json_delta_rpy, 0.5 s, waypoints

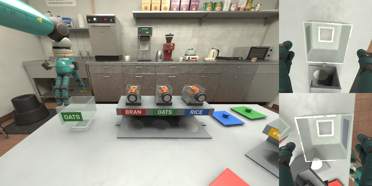R 327 -653 149, -1 0 -100, -100 7 1, 126, tips 0 -72 146, 12 71 147, -12 71 147. L 594 280 171, 0 0 -100, 100 4 0, 126, tips 0 75 146, 12 -74 146, -12 -74 147. Base. Head 0 23. Camera 201 0 339, 92 0 -39, 0 -100 0

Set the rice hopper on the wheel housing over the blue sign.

{"right": {"position": {"x": -0.1, "y": -0.6, "z": -23.4}, "rotation": {"roll": -0.1, "pitch": 0.0, "yaw": 0.0}, "grip": 0.73, "thumb": {"thumb_x": 0.0, "thumb_y": 14.2, "thumb_z": 0.0}, "index": {"index_x": 0.0, "index_y": -13.5, "index_z": 0.0}, "middle": {"middle_x": 0.0, "middle_y": -10.9, "middle_z": 0.0}}, "left": {"position": {"x": -0.1, "y": -0.3, "z": 0.3}, "thumb": {"thumb_x": 0.0, "thumb_y": -0.4, "thumb_z": -0.2}, "index": {"index_x": 0.0, "index_y": 0.1, "index_z": 0.1}, "middle": {"middle_x": 0.0, "middle_y": 0.1, "middle_z": 0.1}}, "base": {"forward": 0.1, "left": 0.0, "turn_left": 0.0}}
